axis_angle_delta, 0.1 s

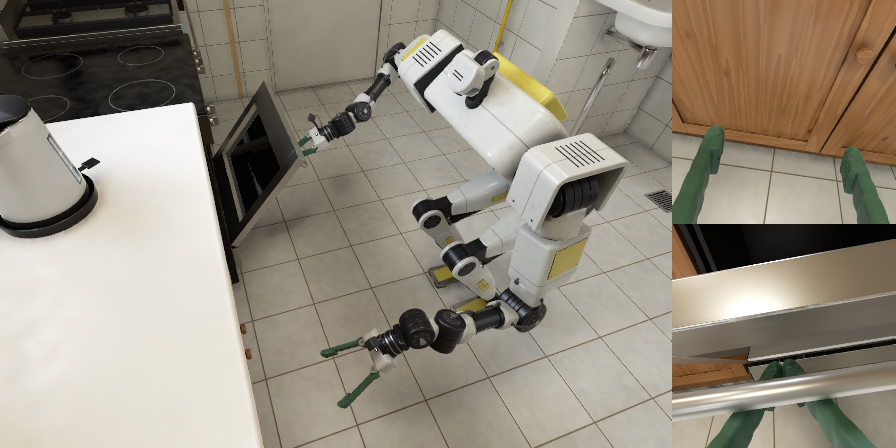R 635 -510 508, 90 0 -44, 0 -100 0, 0. L 741 363 457, 85 0 -53, 0 -100 0, 124. Camera 901 781 1494, -24 -65 -72, -95 32 2

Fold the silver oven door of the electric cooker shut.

right position: 4.5 -0.2 4.0; rotation: -0.04 0.97 0.25 1.4
left position: 0.0 0.1 0.0; rotation: -0.93 -0.35 -0.09 0.1
